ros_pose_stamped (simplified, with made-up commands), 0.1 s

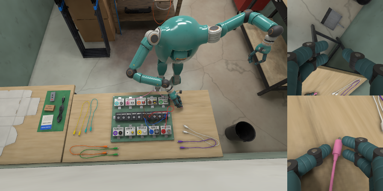R 527 -10 839, 58 58 -57, 81 -38 44, 16, tips 0 -15 143, 12 18 147, -12 19 146. L 276 542 1064, 34 -2 -94, 81 51 28, 21, tips 0 19 146, 12 -18 147, -12 -18 147. Base. Camera 885 -334 1951, -38 1 -93, 4 100 -1
right_pose: {position: {x: 0.5266, y: -0.0099, z: 0.8391}, orientation: {x: -0.690, y: -0.554, z: -0.463, w: 0.050}}
right_gripper: {position: 0.0163}
right_thumb: {thumb_x: 0.0000, thumb_y: -0.0149, thumb_z: 0.1434}
right_index: {index_x: 0.0115, index_y: 0.0182, index_z: 0.1466}
right_middle: {middle_x: -0.0115, middle_y: 0.0187, middle_z: 0.1464}
left_pose: {position: {x: 0.2757, y: 0.5421, z: 1.0635}, orientation: {x: 0.491, y: 0.854, z: 0.078, w: 0.152}}
left_gripper: {position: 0.0205}
left_thumb: {thumb_x: 0.0000, thumb_y: 0.0194, thumb_z: 0.1456}
left_index: {index_x: 0.0115, index_y: -0.0184, index_z: 0.1465}
left_middle: {middle_x: -0.0115, middle_y: -0.0181, middle_z: 0.1467}
base: {forward: 0.0000, left: 0.0000, turn_left: 0.000}

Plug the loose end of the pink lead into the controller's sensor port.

right_pose: {position: {x: 0.5285, y: -0.0124, z: 0.8295}, orientation: {x: -0.694, y: -0.554, z: -0.457, w: 0.047}}
right_gripper: {position: 0.0125}
right_thumb: {thumb_x: 0.0000, thumb_y: -0.0157, thumb_z: 0.1452}
right_index: {index_x: 0.0115, index_y: 0.0132, index_z: 0.1466}
right_middle: {middle_x: -0.0115, middle_y: 0.0147, middle_z: 0.1464}
left_pose: {position: {x: 0.2768, y: 0.5420, z: 1.0629}, orientation: {x: 0.491, y: 0.855, z: 0.078, w: 0.151}}
left_gripper: {position: 0.0206}
left_thumb: {thumb_x: 0.0000, thumb_y: 0.0193, thumb_z: 0.1457}
left_index: {index_x: 0.0115, index_y: -0.0185, index_z: 0.1470}
left_middle: {middle_x: -0.0115, middle_y: -0.0180, middle_z: 0.1473}
